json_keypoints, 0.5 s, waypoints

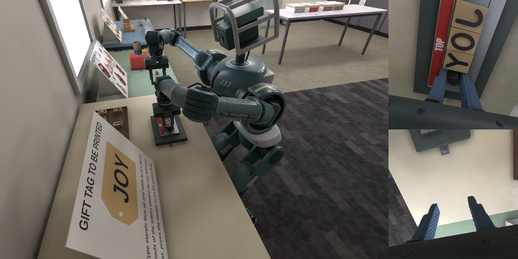R 328 -260 985, 1 0 -100, 99 -12 1, 50. L 358 -1 882, 0 0 -100, -99 11 0, 23. Base. Camera 524 775 1463, -28 -75 -60, -93 36 -1
{"right": {"points": [327.4, -259.9, 1105.0, 293.5, -255.7, 984.8, 363.1, -263.9, 985.3]}, "left": {"points": [357.8, -0.8, 1001.6, 336.3, 1.6, 881.7, 379.0, -3.0, 881.6]}, "base": [0.0, 0.0, 0.000]}

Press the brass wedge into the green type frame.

{"right": {"points": [327.3, -259.8, 1105.1, 293.6, -255.7, 984.8, 363.2, -264.0, 985.4]}, "left": {"points": [353.6, 24.8, 1073.9, 323.5, 28.2, 954.0, 383.1, 21.6, 953.9]}, "base": [-0.1, 0.0, 0.000]}
